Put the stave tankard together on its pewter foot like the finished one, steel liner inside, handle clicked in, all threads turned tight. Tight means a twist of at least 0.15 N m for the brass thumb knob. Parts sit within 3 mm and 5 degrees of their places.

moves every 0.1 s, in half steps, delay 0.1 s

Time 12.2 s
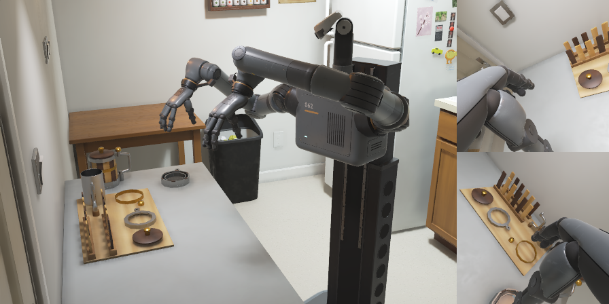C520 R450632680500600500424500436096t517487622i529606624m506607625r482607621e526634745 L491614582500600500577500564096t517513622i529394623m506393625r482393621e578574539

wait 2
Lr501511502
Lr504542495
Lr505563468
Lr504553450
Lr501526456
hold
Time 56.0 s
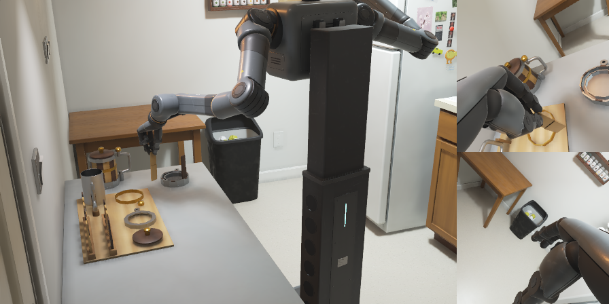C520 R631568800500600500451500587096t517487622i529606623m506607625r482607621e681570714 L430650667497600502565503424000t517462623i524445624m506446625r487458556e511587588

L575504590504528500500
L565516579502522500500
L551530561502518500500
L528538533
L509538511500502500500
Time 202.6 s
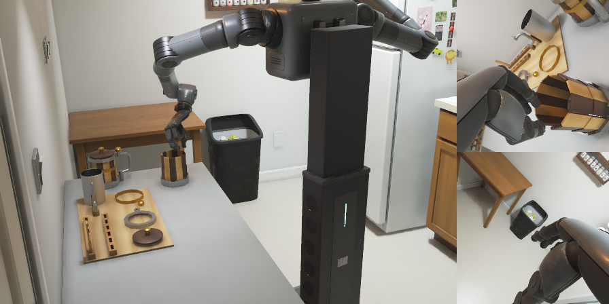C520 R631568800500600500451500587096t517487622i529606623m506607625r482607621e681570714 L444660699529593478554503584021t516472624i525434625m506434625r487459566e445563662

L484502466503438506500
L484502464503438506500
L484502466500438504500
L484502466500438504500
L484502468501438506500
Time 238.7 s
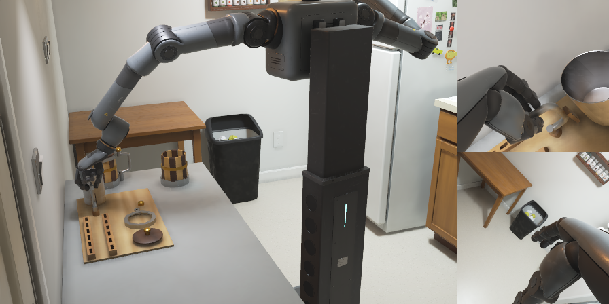C520 R631568800500600500451500587096t517487622i529606623m506607625r482607621e681570714 L375669631500600498595500532008t518463621i525439623m506437623r487460565e448551621

Lr500500497
Lt505465480i498522491m500519491r500500497
Lr500500497
Lr500500497
Lr500500497
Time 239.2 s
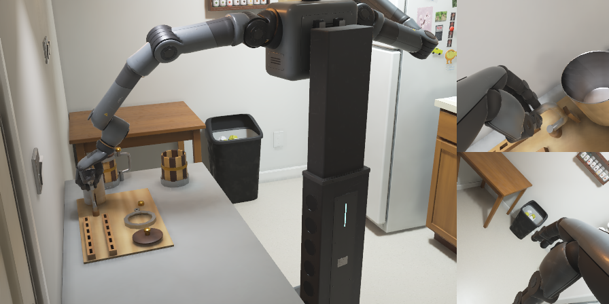C520 R631568800500600500451500587096t517487622i529606623m506607625r482607621e681570714 L375669631500600498595500532006t517462621i525440624m506439623r487460561e448551621

hold
L500488500
L500468500t506464479r500499499
L500442500
L502418500
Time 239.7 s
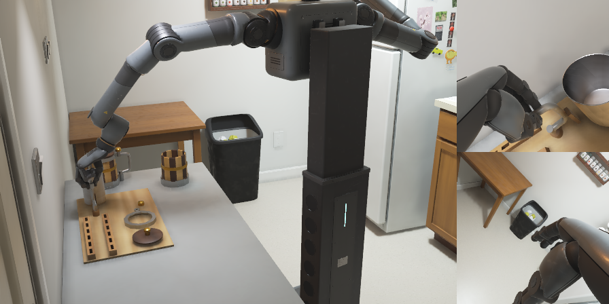C520 R631568800500600500451500587096t517487622i529606623m506607625r482607621e681570714 L375664631500600498595500532006t517462621i525440624m506439623r487459558e449545620

L502402502r500499499
L502396504500500498500
L504400520
L509412545
L516432575500502500500
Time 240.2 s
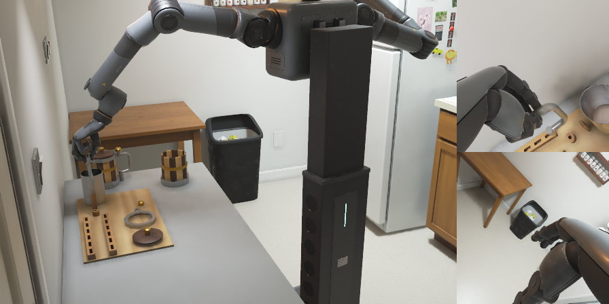C520 R631568800500600500451500587096t517487622i529606623m506607625r482607621e681570714 L376638634501600498595500532006t517462621i525440624m506439623r487458557e453523618

L522458602
L527478616500504500500
L530492619
L534498619502504500500
L541500618502506500500
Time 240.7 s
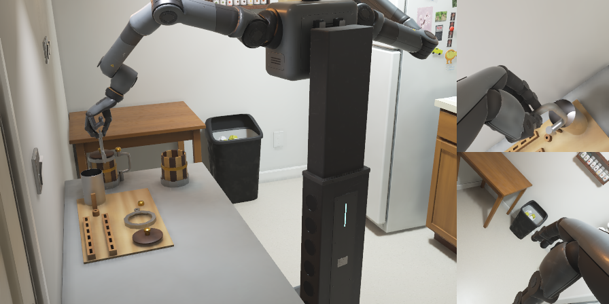C520 R631568800500600500451500587096t517487622i529606623m506607625r482607621e681570714 L384630666500600498596500529006t517462621i525440624m506439623r487458557e451526620

L551500611502508500500
L562498606502510500500
L572498601500512500500
L581498596500512502500
L588498587502514500500
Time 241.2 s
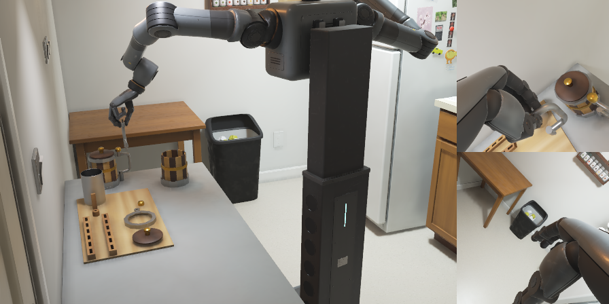C520 R631568800500600500451500587096t517487622i529606623m506607625r482607621e681570714 L400630693500600499598500521006t517462621i525440624m506439623r487458557e447536626

L595498578502516500500e489526525
L600500569502516500500e488528534
L602504567502516500500
L597518561500516500500
L587536555500516500500
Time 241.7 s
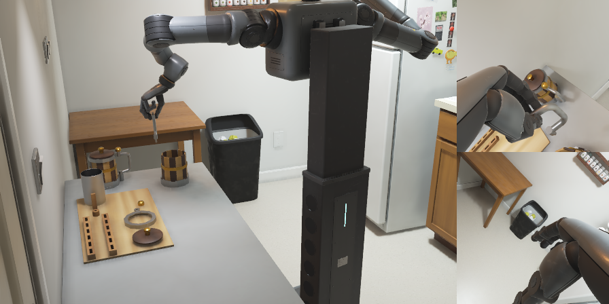C520 R631568800500600500451500587096t517487622i529606623m506607625r482607621e681570714 L427631713499600500600501506006t517462621i525440624m506439623r487458557e444546635

L565560539500512498500
L535580522
L515590508502502500500
L506590501
L502576498
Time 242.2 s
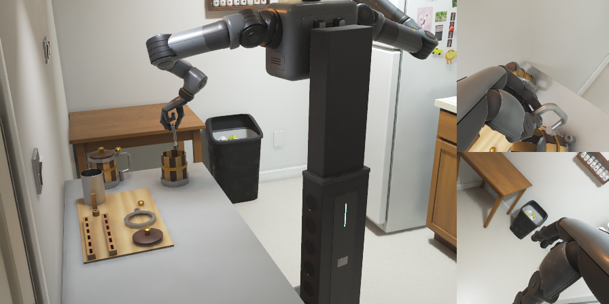C520 R631568800500600500451500587096t517487622i529606623m506607625r482607621e681570714 L439653721500600500600500499006t517462621i525440624m506439623r487458557e445563644

L500554498
L500532498
L500512500
hold
hold
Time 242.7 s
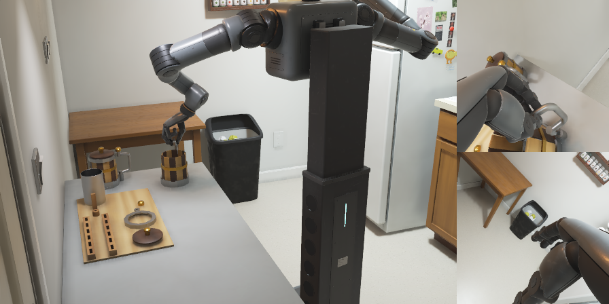C520 R631568800500600500451500587096t517487622i529606623m506607625r482607621e681570714 L439662721500600500600500499006t517462621i525440624m506439623r487458557e446567646

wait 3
L502498500
hold
L500498500
hold
hold
L502502500502502502500
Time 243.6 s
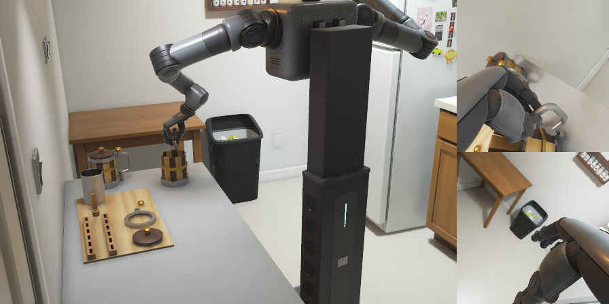C520 R631568800500600500451500587096t517487622i529606623m506607625r482607621e681570714 L439662721500600500600500499006t517462621i525440624m506439623r487458557e446567646

L504504500502504504500
L504506500503506506500
L504504500505504506500t506465480i498522490r500499499
L504502500
hold
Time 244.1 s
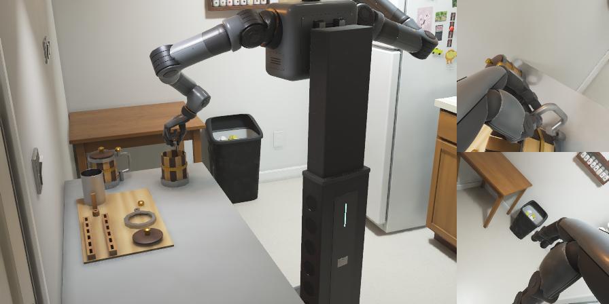C520 R631568800500600500451500587096t517487622i529606623m506607625r482607621e681570714 L439663721496600503600504496006t517462621i525440624m506439623r486457556e446568645

L500500500500502500500
hold
hold
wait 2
L500502500
L500506500
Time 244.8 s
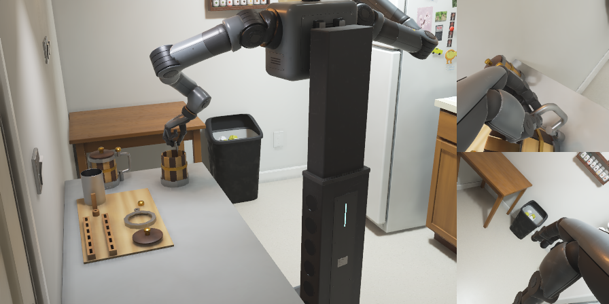C520 R631568800500600500451500587096t517487622i529606623m506607625r482607621e681570714 L439663721496600503600504495006t517462621i525440624m506439623r486457556e446568645

L500510498
L500510500
L500510500
L500510500
L500510500
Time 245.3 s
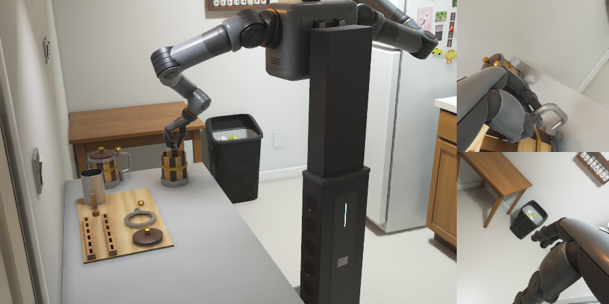C520 R631568800500600500451500587096t517487622i529606623m506607625r482607621e681570714 L439666721496600503600504495006t517462621i525440624m506439623r486457556e447570646

L502510500
L502510500
L500506500
hold
L500498500
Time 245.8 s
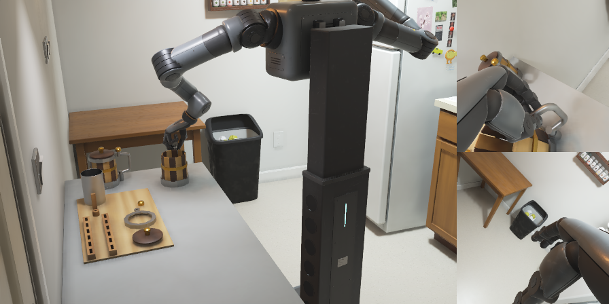C520 R631568800500600500451500587096t517487622i529606623m506607625r482607621e681570714 L439668721496600503600504495006t517462621i525440624m506439623r486457556e447571646

hold
hold
L500500500
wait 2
Lt503481492i499512496m500510496
Lt499500500i500501500m500501500
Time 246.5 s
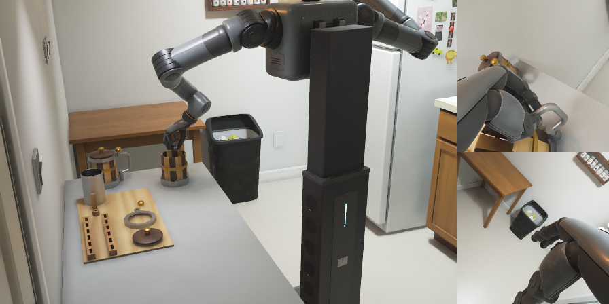C520 R631568800500600500451500587096t517487622i529606623m506607625r482607621e681570714 L439668721496600503600504495007t517463622i525439624m506439624r486457556e447571646

Lt500501500i500499500m500499500
Lt500501500i500498500m500498500
Lt500501499m500498499
Lt500502500i500498500m500498500
Lt500511501i501492500m500492500r500501504
Li501492500m500493501r500503506
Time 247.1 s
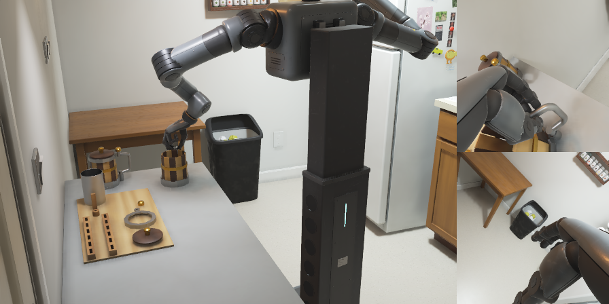C520 R631568800500600500451500587096t517487622i529606623m506607625r482607621e681570714 L439668721496600503600504495021t517470622i525433624m506432624r487458558e447571646

Li501495500m500495501r500503507
Lt500504501m500499501r500501506
Lr500500505
hold
hold
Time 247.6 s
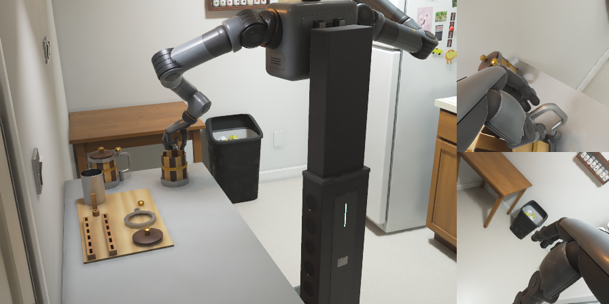C520 R631568800500600500451500587096t517487622i529606623m506607625r482607621e681570714 L440668721496600503600504495030t517476623i526430624m506430625r487460566e447571646

hold
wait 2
L500488500
L500470500
L503456494
L512452485498498498500
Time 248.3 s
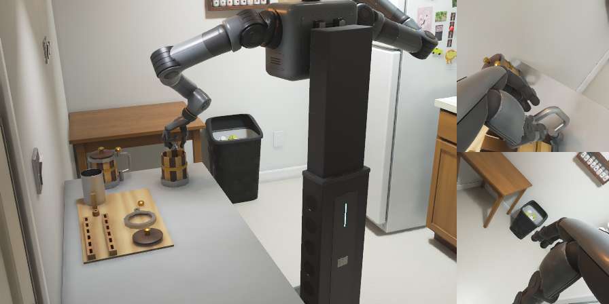C520 R631568800500600500451500587096t517487622i529606623m506607625r482607621e681570714 L440661720496600503600504495030t517476623i526430624m506430625r487460566e446567645

L520462478496498496500
L523482473495500494500
L520496478
L509500489498500498500
hold
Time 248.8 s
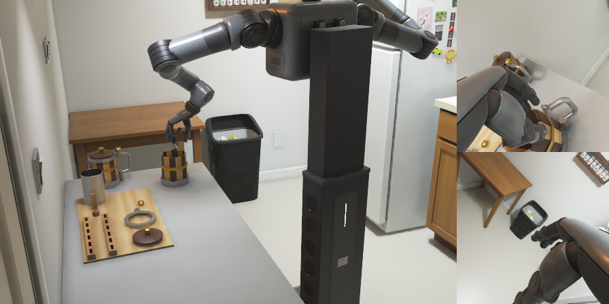C520 R631568800500600500451500587096t517487622i529606623m506607625r482607621e681570714 L445657715499600500600501495030t517476623i526430624m506430625r487460566e445563641

hold
hold
hold
L500502500
L500506500
L500510500
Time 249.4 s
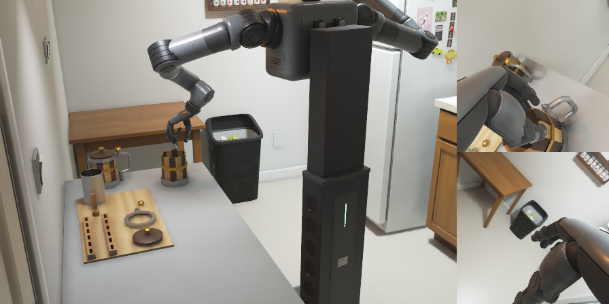C520 R631568800500600500451500587096t517487622i529606623m506607625r482607621e681570714 L445658715499600500600501495030t517476623i526430624m506430625r487460566e445563642

L498510502500500498500
L498510502
L500510500
L500512498
L500500500
